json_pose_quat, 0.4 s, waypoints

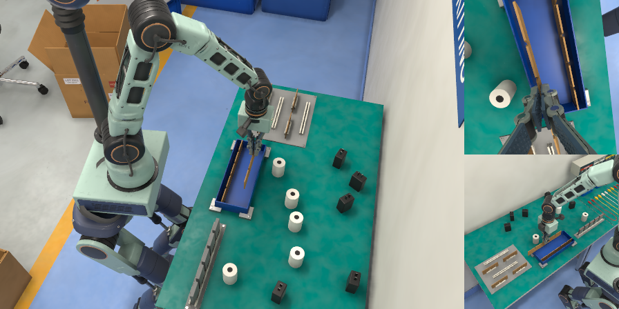R 377 154 903, 1 1 -100, -99 16 -1, 2. Base. Camera 405 -733 2000, -7 61 -79, 99 11 0
{"arm": {"position": [0.377, 0.154, 0.903], "rotation": [0.005, -0.648, 0.762, 0.001], "gripper": 0.002}, "base": [0.000, 0.000, 0.000]}

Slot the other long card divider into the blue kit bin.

{"arm": {"position": [0.346, 0.109, 0.890], "rotation": [0.000, -0.648, 0.761, 0.000], "gripper": 0.001}}
